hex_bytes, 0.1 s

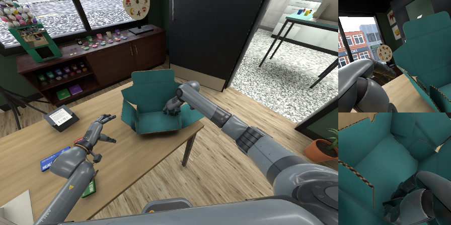R 36 614 503, 14 98 16, -99 15 -5, 20, tips 28 45 120, 25 59 122, 6 105 126, -15 75 121. L -274 519 327, 34 76 55, 13 55 -83, 96, tips 17 13 122, 29 -106 123, 6 -107 125, -18 -107 121. Base. Head -6 50. Camera 642, 0 77 64, 100 0 0

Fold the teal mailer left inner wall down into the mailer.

7FE7FE7F3800800800F2C80080080080080080080080080080080080082880B8B68277F47F2000800800800800800800800800800800800800800800800800800
